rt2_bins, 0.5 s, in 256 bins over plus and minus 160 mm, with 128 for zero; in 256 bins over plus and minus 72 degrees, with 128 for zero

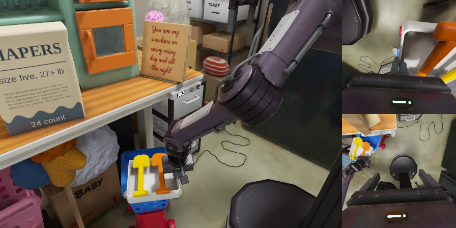R 372 54 1077, 0 0 -100, 0 -100 0, 110. L 350 383 568, 22 -19 -96, 59 81 -3, 3. Camera -89 822 1243, 62 -58 -53, -68 -73 0

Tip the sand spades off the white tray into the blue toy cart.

0 128 128 128 128 128 128 0 133 125 114 128 128 135 254
